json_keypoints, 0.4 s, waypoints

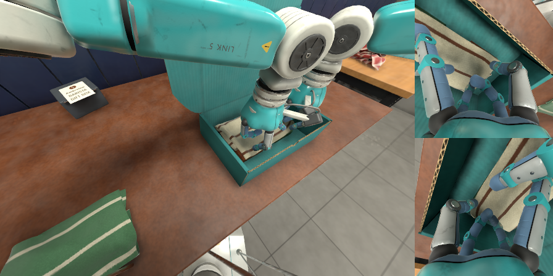R 445 -237 59, 1 0 -100, 94 35 1, 33, tips 0 -23 123, 95 0 109, 0 23 123, 11 0 109. L 366 -112 68, -1 1 -100, -94 -35 1, 33, tips 0 23 123, 95 0 110, 0 -23 123, 16 0 92. Base. Head 0 52. Camera 151 0 351, 61 0 -79, 0 -100 0
{"right": {"points": [443.9, -237.2, 178.9, 420.1, -246.4, 58.7, 469.4, -228.2, 59.1], "thumb": [0.0, -23.1, 123.3], "index": [95.4, 0.0, 109.3], "middle": [0.0, 22.9, 122.8], "ring": [10.7, 0.0, 109.4]}, "left": {"points": [367.4, -112.6, 188.0, 341.8, -121.0, 68.2, 391.1, -102.6, 67.9], "thumb": [0.0, 23.0, 122.9], "index": [95.2, 0.0, 109.5], "middle": [0.0, -23.1, 123.1], "ring": [16.0, 0.0, 91.9]}, "base": [0.0, 0.0, 0.000], "head": [0.001, 0.908]}

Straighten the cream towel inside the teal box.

{"right": {"points": [443.9, -237.3, 179.0, 420.1, -246.5, 58.8, 469.4, -228.3, 59.2], "thumb": [0.0, -22.9, 122.6], "index": [96.9, 0.0, 107.8], "middle": [0.0, 23.3, 122.9], "ring": [12.8, 0.0, 104.6]}, "left": {"points": [367.6, -112.5, 188.2, 341.9, -120.9, 68.3, 391.4, -102.5, 68.1], "index": [96.5, 0.0, 108.2], "middle": [0.0, -22.9, 123.0], "ring": [16.1, 0.0, 91.7]}, "base": [0.0, -0.1, 0.002]}
